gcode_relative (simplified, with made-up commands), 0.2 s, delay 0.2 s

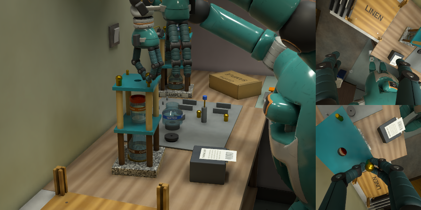R 505 -166 336, -6 0 -100, -69 73 4, 6, tips 0 -13 145, 12 12 147, -12 10 146. L 492 187 468, 0 0 -100, 0 -100 0, 126, tips 0 75 145, 12 -74 147, -12 -74 147. Base. Camera 671 1088 703, -14 -93 -34, -99 16 -1

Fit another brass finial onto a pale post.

T1 G91 G1 X0.4 Y0.0 Z-2.6 A0.0 B0.0 C0.0 S0.0
T1 M100 (thumb) 0.0 2.6 -1.5
T1 M100 (index) 0.0 -2.6 -1.5
T1 M100 (middle) 0.0 -2.1 -1.1
